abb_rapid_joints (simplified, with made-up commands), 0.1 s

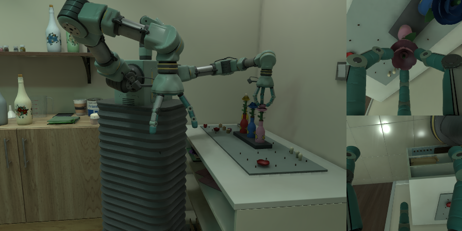R joints -16 125 11 111 -85 85 90, 388 -427 280, 0 0 -100, 0 100 0, 142, tips 0 -82 147, 71 41 147, -71 41 147. L joints 101 53 -91 81 -126 125 93, 529 379 253, -4 -1 -100, -30 95 0, 38, tips 0 27 146, 24 -14 145, -23 -13 147. Torso joints 333. Base. Camera 766 -1101 451, -46 87 -19, 88 47 1
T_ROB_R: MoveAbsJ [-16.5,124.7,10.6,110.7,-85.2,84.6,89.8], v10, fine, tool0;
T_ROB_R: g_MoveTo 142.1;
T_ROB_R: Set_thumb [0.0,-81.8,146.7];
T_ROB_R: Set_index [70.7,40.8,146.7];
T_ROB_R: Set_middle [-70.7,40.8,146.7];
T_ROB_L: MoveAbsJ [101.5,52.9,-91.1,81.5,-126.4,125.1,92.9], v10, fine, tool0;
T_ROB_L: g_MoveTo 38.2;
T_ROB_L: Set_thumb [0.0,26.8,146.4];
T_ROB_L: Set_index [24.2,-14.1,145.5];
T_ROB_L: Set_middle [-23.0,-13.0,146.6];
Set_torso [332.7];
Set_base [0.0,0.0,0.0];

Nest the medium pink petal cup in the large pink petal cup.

T_ROB_L: MoveAbsJ [99.9,53.3,-90.4,82.2,-126.4,123.6,94.0], v80, fine, tool0;
T_ROB_L: g_MoveTo 23.4;
T_ROB_L: Set_thumb [0.0,21.6,144.9];
T_ROB_L: Set_index [16.2,-10.1,143.5];
T_ROB_L: Set_middle [-14.9,-9.0,143.6];
